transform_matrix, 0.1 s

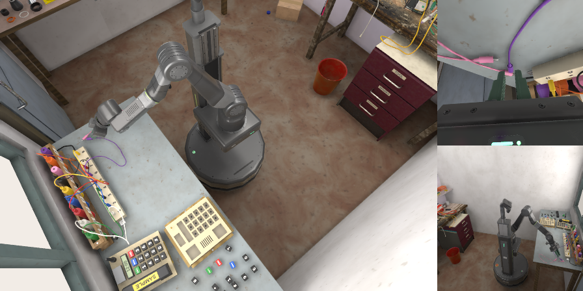R -193 -609 46, -31 -54 -78, 86 -51 1, 16. Base. Camera 617 -469 1155, -34 23 -91, 60 80 -2
matrix: 0.403 0.861 -0.311 -0.193 0.668 -0.509 -0.542 -0.609 -0.625 0.010 -0.780 0.046; gripper: 0.016
base: 0.000 0.000 0.000

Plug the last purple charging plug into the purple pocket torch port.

matrix: 0.401 0.862 -0.312 -0.193 0.670 -0.508 -0.542 -0.610 -0.625 0.008 -0.781 0.044
